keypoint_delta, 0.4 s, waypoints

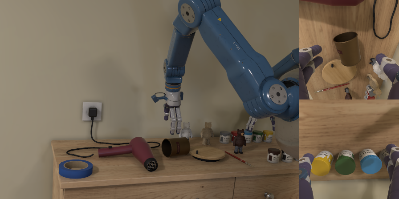R 577 385 1644, 0 100 0, -95 0 -33, 126, tips 0 -75 146, 12 74 147, -12 74 147. L 109 326 1349, 5 97 24, -27 -22 94, 98, tips 0 58 146, 12 -57 147, -12 -57 147. Camera 467, 1 17 98, 100 -8 0

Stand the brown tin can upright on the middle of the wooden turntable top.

R500500500 L524517518465494498517499522t500500499i500500500m500500500
